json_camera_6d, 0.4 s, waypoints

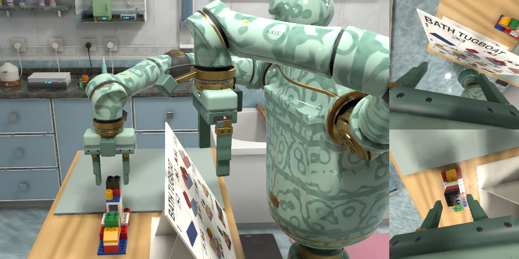R -195 117 1051, -1 94 35, 100 -2 6, 53. L 32 42 759, 0 94 35, -22 -34 92, 110. Base. Camera 619, 0 -94 -35
{"right": {"position": [-0.195, 0.117, 1.051], "rotation": [-0.062, -0.349, 0.935, 0.998, -0.015, 0.060], "gripper": 0.053}, "left": {"position": [0.032, 0.042, 0.759], "rotation": [-0.975, 0.080, -0.206, -0.221, -0.338, 0.915], "gripper": 0.110}, "base": [0.000, 0.000, 0.000]}

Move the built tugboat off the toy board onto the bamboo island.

{"right": {"position": [-0.197, 0.059, 1.072], "rotation": [-0.058, -0.349, 0.935, 0.998, -0.015, 0.056], "gripper": 0.110}, "left": {"position": [0.032, 0.042, 0.759], "rotation": [-0.975, 0.080, -0.206, -0.221, -0.338, 0.915], "gripper": 0.110}, "base": [0.000, 0.000, 0.000]}
